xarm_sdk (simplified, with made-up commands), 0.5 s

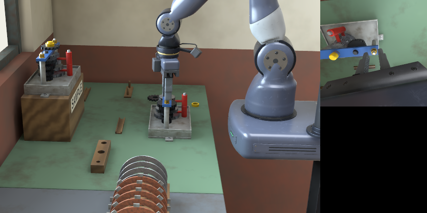R 365 -38 139, 0 -1 -100, -20 98 -1, 26. Camera 368 1437 669, 1 -93 -36, -100 -2 2
arm.set_servo_cartesian([364.5, -38.4, 139.2, -179.6, 0.2, -168.7])
arm.set_gripper_position(198)

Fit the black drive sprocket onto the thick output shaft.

arm.set_servo_cartesian([391.4, -116.5, 163.3, -179.6, 0.2, -168.2])
arm.set_gripper_position(344)
